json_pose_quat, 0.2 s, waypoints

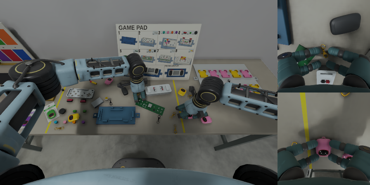R 355 -241 774, 1 0 -100, 6 -100 0, 22, tips 19 -19 107, 19 19 107, -19 18 106, -19 -19 107. L 470 3 777, 1 -5 -100, 98 20 0, 15, tips 19 16 108, 19 -15 108, -19 -13 107, -19 13 108. Base. Head 0 56. Camera 123 -1 1320, 56 0 -83, 0 -100 0
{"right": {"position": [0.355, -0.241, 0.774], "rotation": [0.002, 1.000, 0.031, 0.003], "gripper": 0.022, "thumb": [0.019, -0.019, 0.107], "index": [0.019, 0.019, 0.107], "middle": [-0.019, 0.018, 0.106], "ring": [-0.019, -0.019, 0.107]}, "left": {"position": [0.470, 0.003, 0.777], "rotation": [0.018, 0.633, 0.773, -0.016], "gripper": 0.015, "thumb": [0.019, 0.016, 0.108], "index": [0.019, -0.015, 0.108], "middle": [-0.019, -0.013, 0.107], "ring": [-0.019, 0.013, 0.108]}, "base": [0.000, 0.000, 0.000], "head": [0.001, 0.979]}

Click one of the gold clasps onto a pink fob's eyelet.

{"right": {"position": [0.355, -0.242, 0.770], "rotation": [0.004, 1.000, 0.031, -0.001], "gripper": 0.007, "thumb": [0.019, -0.011, 0.102], "index": [0.019, 0.003, 0.095], "middle": [-0.019, 0.004, 0.097], "ring": [-0.019, -0.004, 0.096]}, "left": {"position": [0.470, 0.002, 0.799], "rotation": [0.018, 0.633, 0.774, -0.017], "gripper": 0.017, "thumb": [0.019, 0.017, 0.109], "index": [0.019, -0.017, 0.109], "middle": [-0.019, -0.017, 0.109], "ring": [-0.019, 0.017, 0.109]}, "head": [-0.001, 0.977]}
